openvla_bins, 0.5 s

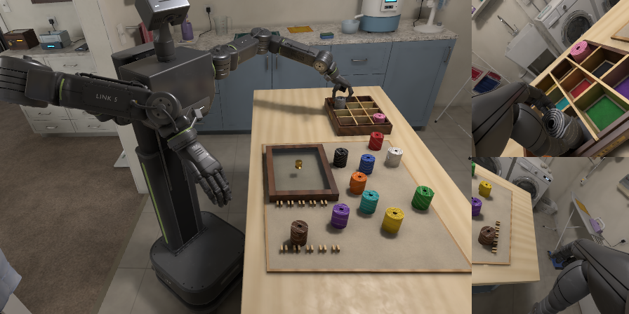R -55 71 682, 7 81 59, 75 35 -56, 81, tips 13 -10 103, 18 89 104, 3 90 105, -11 90 102, -24 88 86. L 481 -266 1390, 7 81 59, -100 3 7, 44, tips 12 -10 105, 20 -66 105, 5 -67 105, -8 -36 47, -18 -35 43. Base. Camera 723, -7 -81 -59

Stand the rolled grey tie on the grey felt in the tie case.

128 128 128 128 128 128 255 128 128 128 128 128 128 128 128 128 128 128 128 128 128 128 128 136 133 128 128 128 146 127 139 129 128 121 129 128 122 129 128 128 128 128 128 128 128 128 128
